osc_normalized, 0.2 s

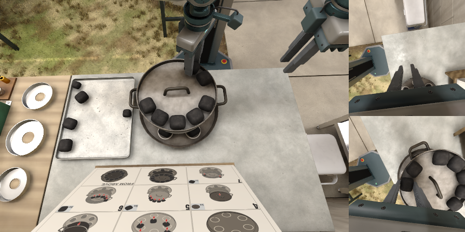R 478 -151 966, 0 0 -100, 85 -53 0, 43. L 527 115 1025, 0 0 -100, 100 -1 0, 27. Camera 824 -205 1426, -34 -2 -94, 2 100 -3

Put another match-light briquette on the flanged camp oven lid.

[0.001, -0.005, 0.000, -0.001, 0.005, 0.001, 0.14, -0.001, 0.002, 0.000, 0.000, 0.000, 0.000, 0.58]
